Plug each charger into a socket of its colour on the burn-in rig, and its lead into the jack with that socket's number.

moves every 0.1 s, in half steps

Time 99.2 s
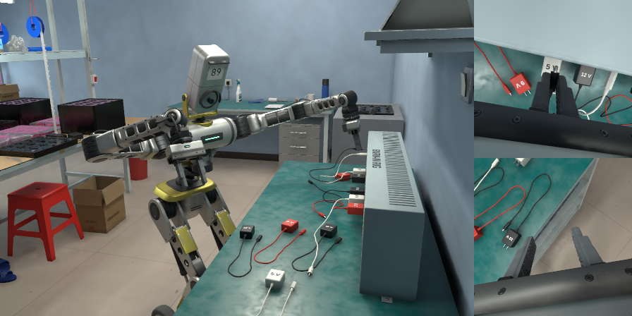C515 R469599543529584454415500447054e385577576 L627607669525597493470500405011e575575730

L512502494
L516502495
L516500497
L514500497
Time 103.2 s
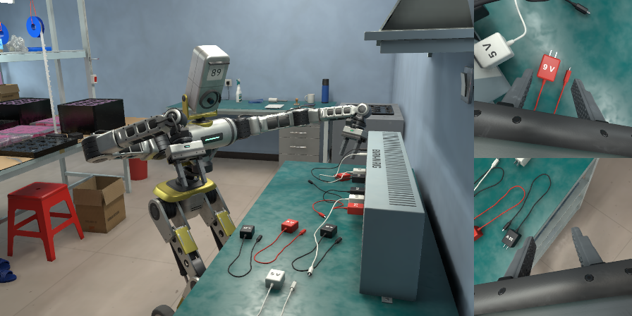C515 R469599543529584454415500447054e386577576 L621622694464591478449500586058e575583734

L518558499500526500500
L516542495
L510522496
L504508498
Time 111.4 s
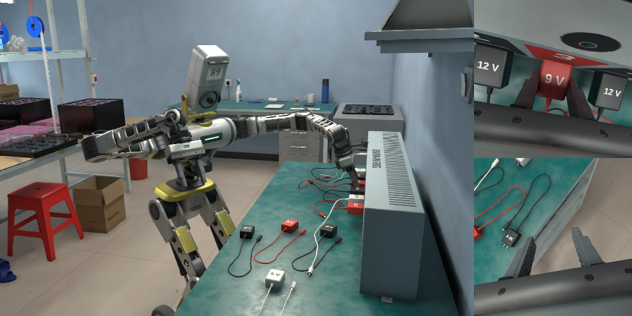C515 R469599544529584454415500447054e385577576 L616633630538592489471500404039e576582705

hold
L528500493
L514500497
L500500502
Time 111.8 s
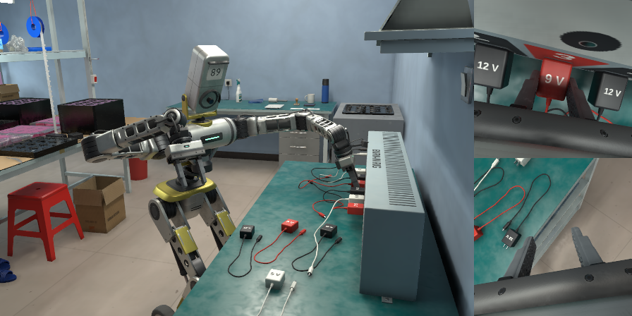C515 R469599543529584454415500447054e385577576 L616633630538592489471500404039e576582705

L498500502
hold
hold
hold
L498498500500500500515
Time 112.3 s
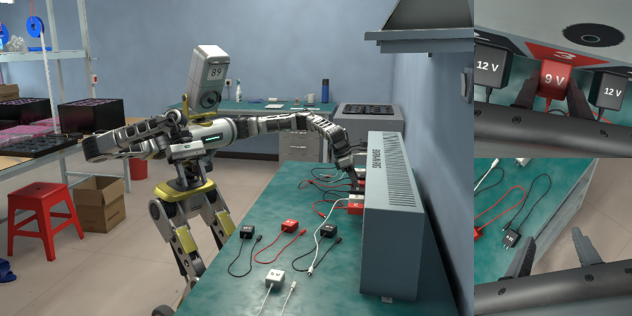C515 R469599543529584454415500447054e386577576 L616633630540591488471500404039e577582706

hold
hold
hold
L498498502
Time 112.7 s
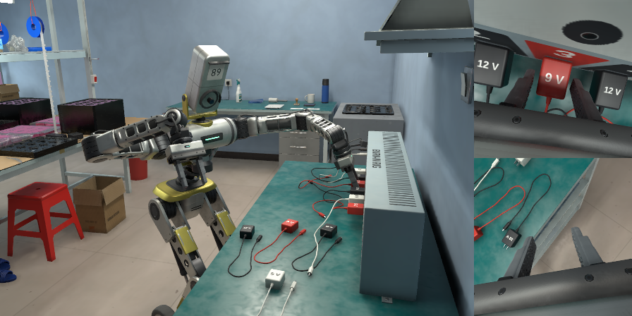C515 R469599543529584454415500447054e386577576 L616633630540591488471500404054e577582706

L490480506e500486506
L482456511500502498500e499476516
L471434521498508496500e499470536
L463424533496516494500
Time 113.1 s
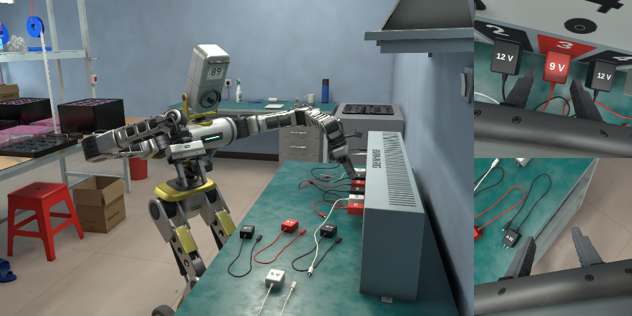C515 R469599543529584454415500447054e385576576 L612625632541590486468500405054e576578711

L462424549496522492500
L464430563496524490500
L465438573496524490500
L467446579496524492500
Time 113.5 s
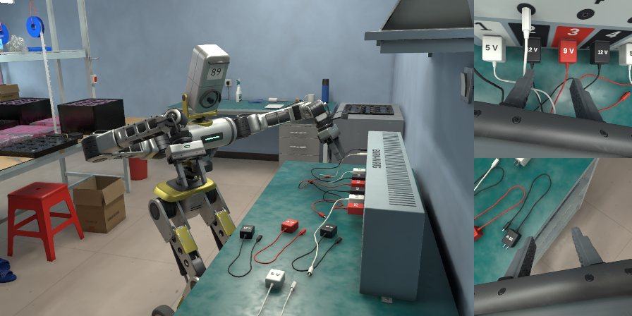C515 R469599543529584454415500447054e385577576 L604609645545586476453500412054e575575729

L471454579496520494500
L473462577498514496500
L478472565500508498500
L484480551
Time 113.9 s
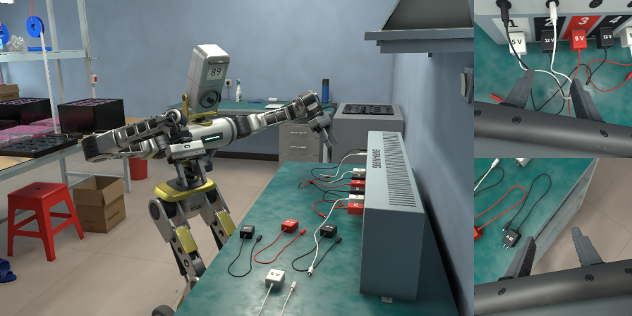C515 R469599543529584454415500447054e385577576 L598600663545584469443500418054e570579746

L493488530
L498496510500500500500
hold
hold
hold
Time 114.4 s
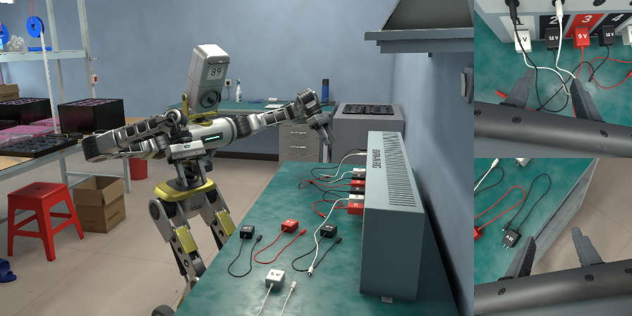C515 R469599543529584454415500447054e385577576 L597599665545584469443500418054e569579749

B500500506
B500500516
B500500527
R502500500 L500500502 B500500538
